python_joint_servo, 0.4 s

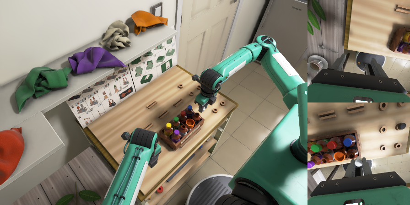R joints 94 35 -87 123 -85 93 -92, 444 -98 151, 0 -1 -100, 1 -100 1, 23. L joints 133 68 -124 133 105 -84 60, 407 305 183, 0 0 -100, 1 -100 0, 80. Torso joints 558. Base. Camera 163 466 953, 47 -40 -79, -68 -74 -3
right.servo_j([1.644, 0.618, -1.523, 2.149, -1.476, 1.622, -1.614])
right.gripper.move(0.023)
left.servo_j([2.317, 1.180, -2.165, 2.317, 1.840, -1.474, 1.049])
left.gripper.move(0.080)
torso.move(0.558)
base.move(0.000, 0.000, 0.000)

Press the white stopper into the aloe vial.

right.servo_j([1.665, 0.356, -1.517, 1.989, -1.460, 1.619, -1.512])
right.gripper.move(0.012)
left.servo_j([2.312, 1.181, -2.169, 2.320, 1.831, -1.468, 1.050])
torso.move(0.561)
